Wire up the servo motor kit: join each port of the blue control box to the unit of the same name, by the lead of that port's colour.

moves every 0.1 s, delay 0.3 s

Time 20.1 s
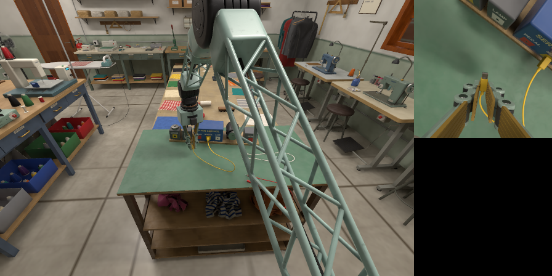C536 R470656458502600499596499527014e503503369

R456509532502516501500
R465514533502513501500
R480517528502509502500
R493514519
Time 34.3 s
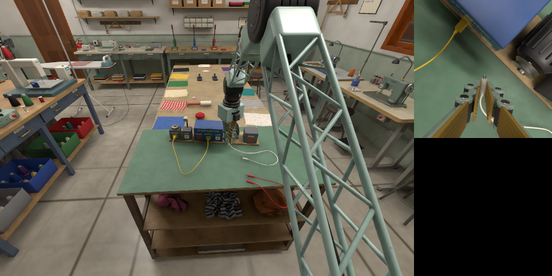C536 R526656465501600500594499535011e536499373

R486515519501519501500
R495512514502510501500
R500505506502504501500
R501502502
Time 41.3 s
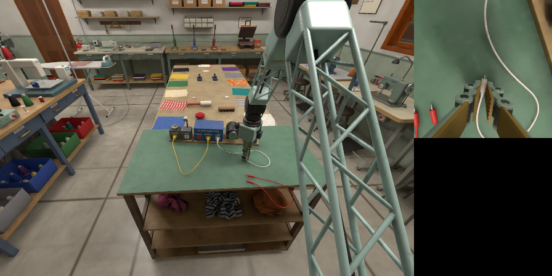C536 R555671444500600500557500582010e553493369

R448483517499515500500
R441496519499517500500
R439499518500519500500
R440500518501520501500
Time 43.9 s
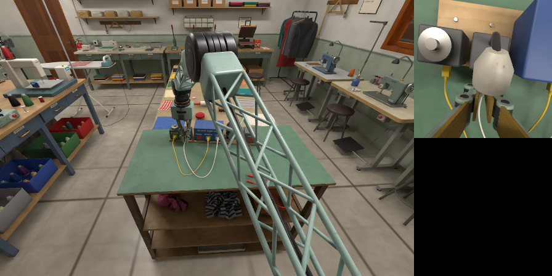C536 R465662478500600500600500492010e501522380

R500500504
R499499507
R500500508
R501501507
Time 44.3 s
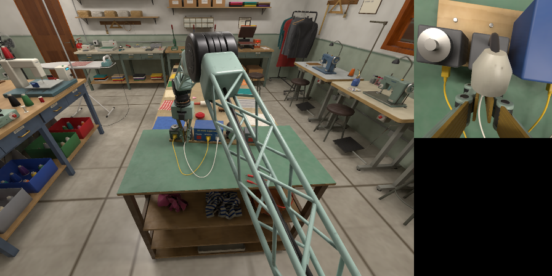C536 R465662479500600500600500492010e501523381

R501501508
R501500508
R501499509
R500499509
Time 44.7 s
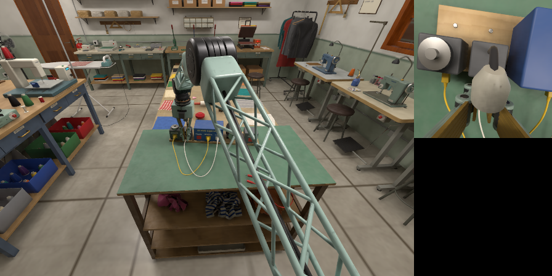C536 R465662482500600499600500492010e501526383

R500500509
hold
R500499503
R500499502
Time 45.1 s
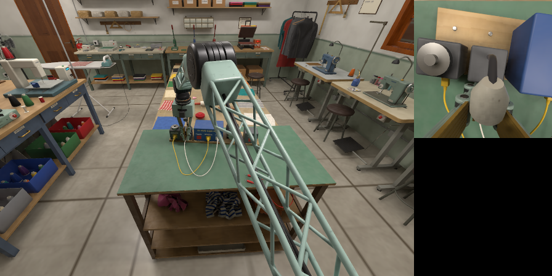C536 R465662484500600498600500492010e501529384

R500499500
R500499499
hold
R500499499
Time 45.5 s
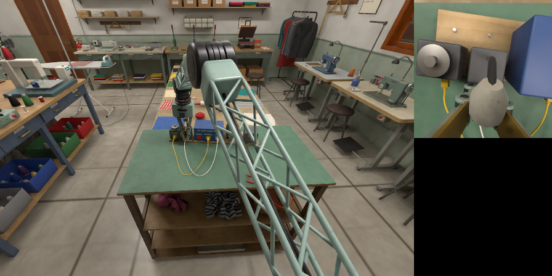C536 R465662484500600499600500492010e501528383

hold
hold
R500499499500500500513
hold
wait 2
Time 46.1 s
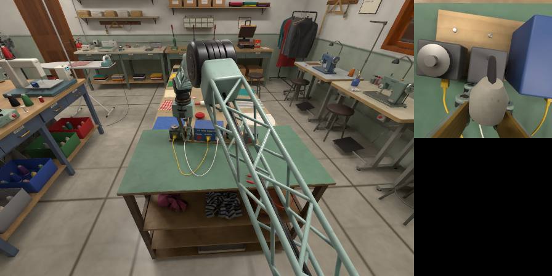C536 R465662484500600500600500492010e501527383

hold
hold
hold
hold
R501494495
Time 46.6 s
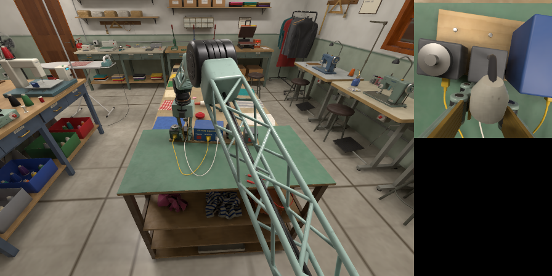C536 R465662483500600500600500492024e501527383

R503487487
R514481476500498500500
R528482467500494500500
R543488463500489500500
R550494462499485500500
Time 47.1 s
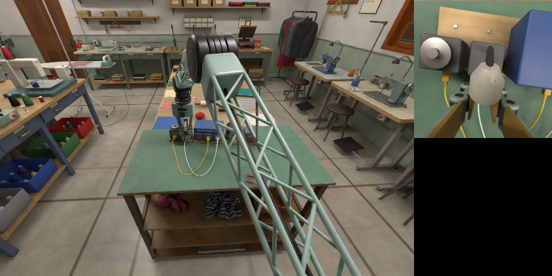C536 R467658478500600500600500493024e503519379

R552500463498481499500
R552501464498479499500
R551500465498478499500
R551500465498477499500
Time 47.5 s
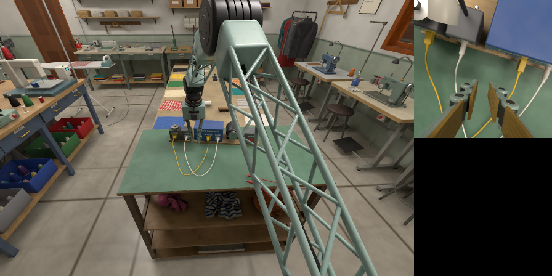C536 R487655463499600502599501514024e514500370

R551500465498475498500
R551500465498475498500
R550501466498475498500
R551501466498475498500
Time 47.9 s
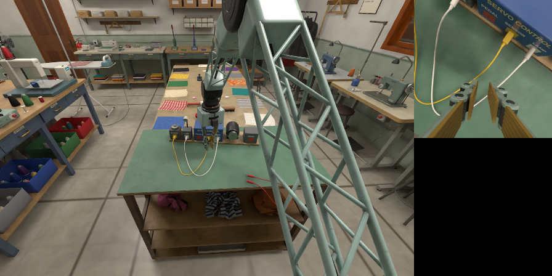C536 R508655448499600502589500546024e526489363

R551500466498476498500
R551501466498477499500
R551503465498478499500
R551506465498479498500
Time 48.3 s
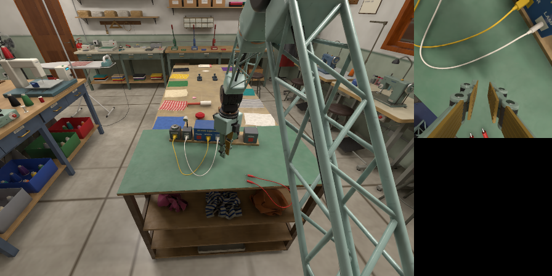C536 R529655433499600502566499575024e538480356

R547514468498482498500
R542522472498485498500
R531522480499490498500
R518516487499495498500
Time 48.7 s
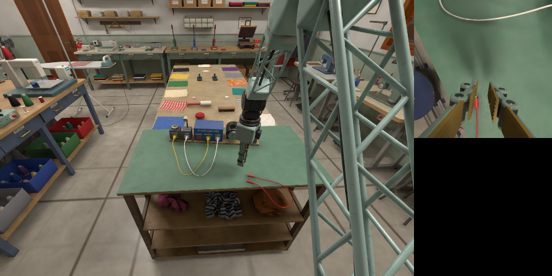C536 R550658419499600501541499591024e551476352

R507508494499498498500
R502504500
R500500501499500499500
R500500501
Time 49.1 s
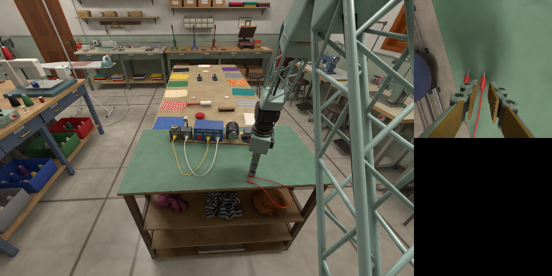C536 R559665412499600501531499595024e556478353

hold
R500500500
R500503501
R500507500
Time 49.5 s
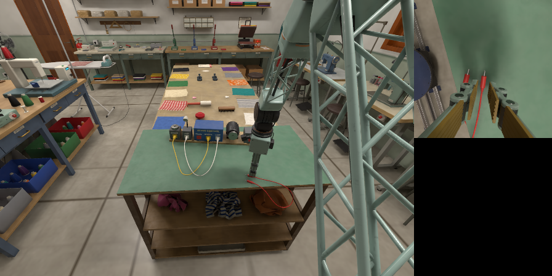C536 R559665412500600500531500595024e556478354

R500513501
R500516501500499500500
R500514500
R500509500
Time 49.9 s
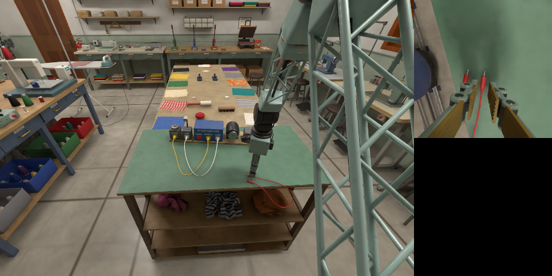C536 R559669413500600500531500595024e556480356

R500504500
hold
hold
R500500500500500500476
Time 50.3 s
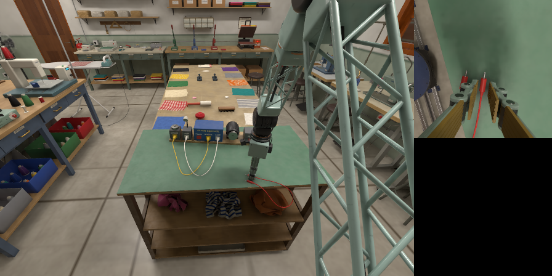C536 R559672413500600500530500595024e556483359

hold
hold
hold
hold
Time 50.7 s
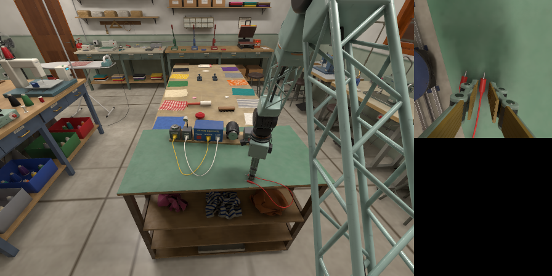C536 R559672413500600500530500595020e556483359

hold
hold
hold
hold
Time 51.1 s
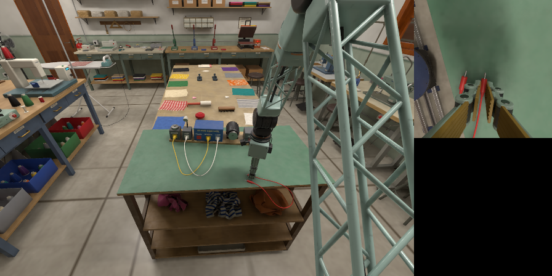C536 R559672413500600500530500595010e556483359

R501494504
R502487509500502500500
R504479520500509500500
R506477531500518500500
R507483539500525500500
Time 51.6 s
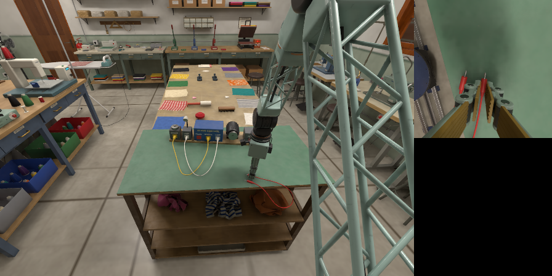C536 R559671414500600500531500595010e556482358

R508492541500530500500
R508498542501532500500
R508499540501533500500
R507499539502533499500
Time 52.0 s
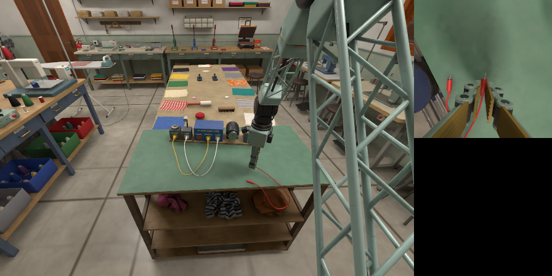C536 R562663427500600499556501583010e558483360

R507499539502533499500
R508499540502532499500
R508499541502531500500
R507500542502528500500
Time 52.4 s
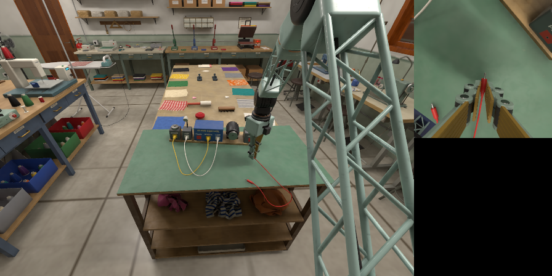C536 R565662444500600498589501546010e559491367

R506501540502524500500
R504503532502517499500
R503503522502509499500
R501501510502503500500
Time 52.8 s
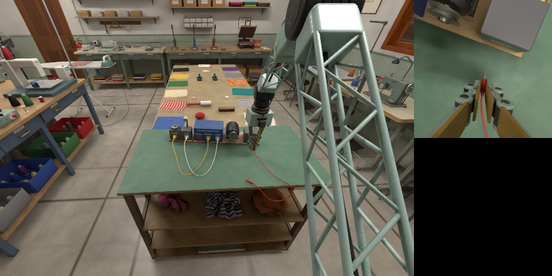C536 R568661463500600499600500500010e561500374

R500500503502501500500
hold
R500500500
hold
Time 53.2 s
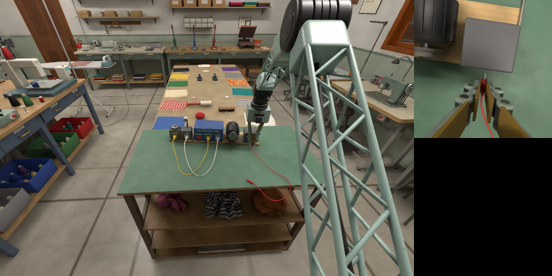C536 R569662469500600499600500492010e561504377

hold
hold
R500501500
hold
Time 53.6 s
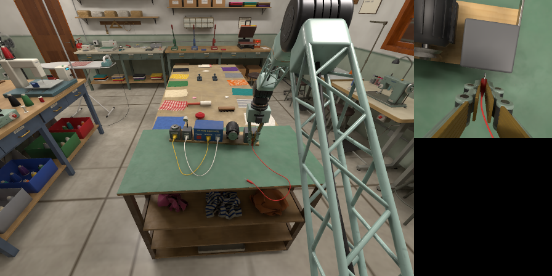C536 R569662469500600500600500492010e561504377

hold
hold
R500500503
R499500506
R499500507
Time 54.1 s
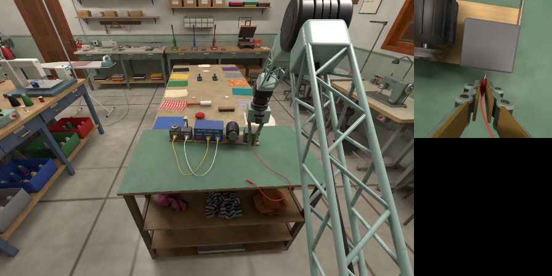C536 R569663469500600500600500492010e561504377

R500500508
R501500509
R501500510
R501500510
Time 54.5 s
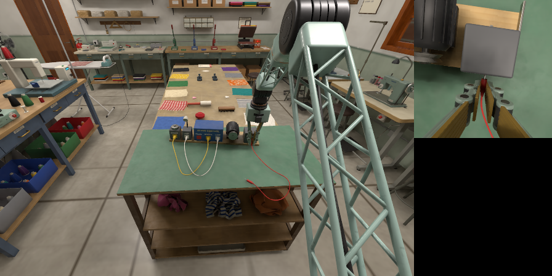C536 R569663471500600500600500492010e561506378

R501500510
R501500509
R501501508
R500500503
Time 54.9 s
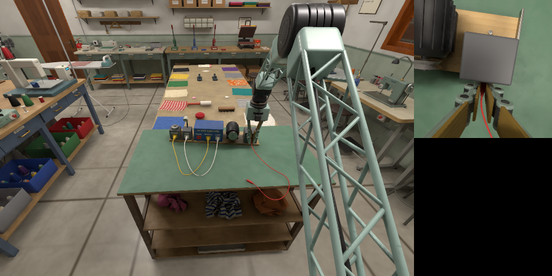C536 R569662474500600499600500492010e561509381

R500500501
R500500500
R500500499
hold
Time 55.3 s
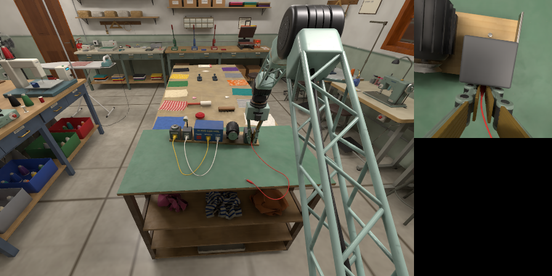C536 R569663475500600500600500492010e561508380

R500500499
hold
hold
R500500499500500500513
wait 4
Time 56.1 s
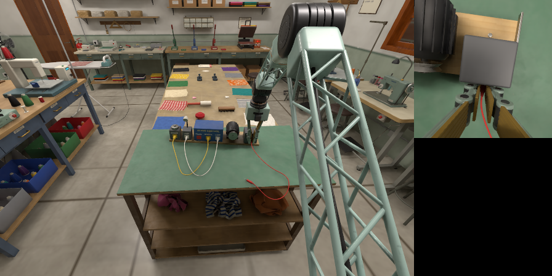C536 R569663475500600501600500492010e561508380

hold
R500500499
hold
hold
hold
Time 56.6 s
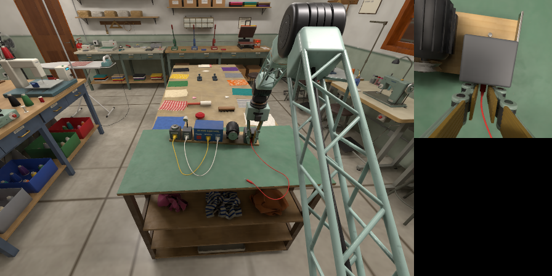C536 R569663474500600500600500492024e561508380

hold
R500494495
R499487488
R496481472500497500500
R493482458499493500500
R490488447499487500500
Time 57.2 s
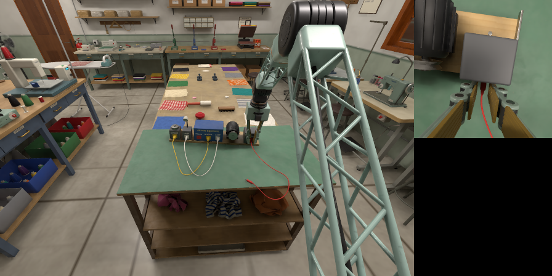C536 R569659471500600501600500492024e561505378

R489496443499481500500
R489501443498476500500
R489501444498474500500
R489500445497473500500
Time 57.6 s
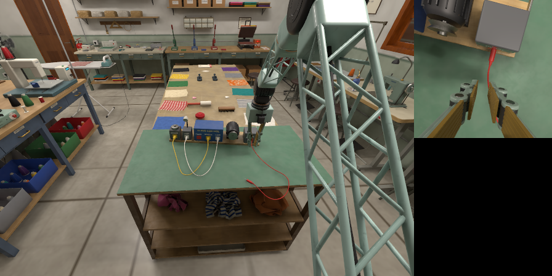C536 R565656449500600502599499514024e559489365

R489501445497473500500
R489503445497474500500
R490507445497475500500
R490515449498477500500
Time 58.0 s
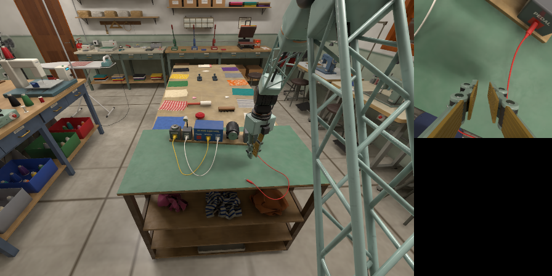C536 R561656429500600502588499547024e556478354

R491522456498481500500
R493521467497487500500
R496515480497493501500
R499507491
